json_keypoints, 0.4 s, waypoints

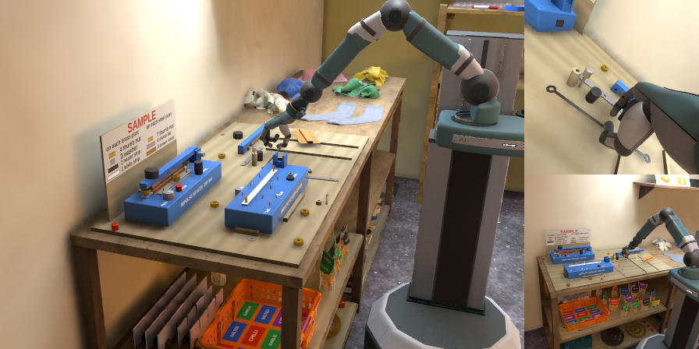R 134 -632 41, 7 0 -100, 0 -100 0, 5, tips 18 33 107, 18 61 108, 6 43 74. Base. Camera 1941 -66 701, -88 -30 -37, -32 95 1
{"arm": {"points": [126.3, -632.3, 161.2, 134.4, -620.1, 41.5, 134.4, -644.7, 41.5], "thumb": [17.9, 32.7, 106.5], "index": [18.4, 61.2, 107.5], "middle": [6.0, 43.4, 74.5]}, "base": [0.0, 0.0, 0.000]}

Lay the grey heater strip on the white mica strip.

{"arm": {"points": [125.7, -633.7, 132.9, 134.1, -621.3, 13.2, 134.1, -646.1, 13.2], "thumb": [17.6, 32.6, 105.8], "index": [18.3, 60.8, 107.5], "middle": [6.0, 43.4, 74.6]}, "base": [0.1, 0.0, 0.000]}
